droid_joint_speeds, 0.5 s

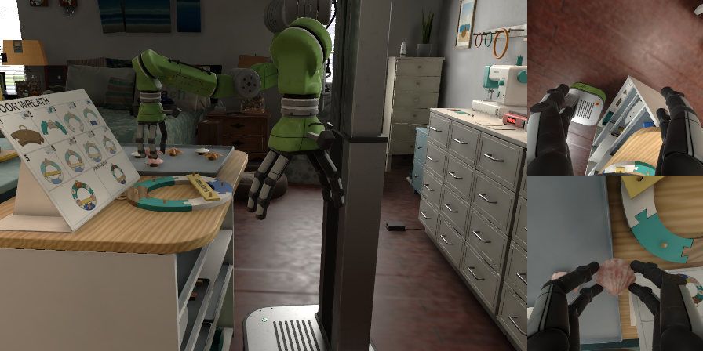R joints -26 -1 62 45 50 -135 -1, 503 4 79, 1 0 -100, 23 97 0, 43, tips 18 -29 146, 18 30 147, -18 27 146, -18 -26 147. L joints 78 -11 76 49 120 148 -119, 171 619 120, 0 0 -100, 95 33 0, 126, tips 18 74 147, 18 -74 147, -18 -74 147, -18 74 147. Torso joints 768. Base. Camera 297 1309 359, -10 -96 -26, -100 10 1

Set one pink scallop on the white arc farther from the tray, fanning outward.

[-0.59, 0.00, 0.16, -0.25, -0.11, 0.15, 1.01, 0.78, 0.000, 0.000, 0.000, 0.000, 0.000, 0.000, 0.000, 0.000, 0.000, 0.000, 0.000, 0.000, 0.00, 0.00, 0.00, 0.00, 0.00, 0.00, 0.00, 0.00, 0.000, 0.000, 0.000, 0.000, 0.000, 0.000, 0.000, 0.000, 0.000, 0.000, 0.000, 0.000, 0.000, 0.000, 0.000, 0.000]
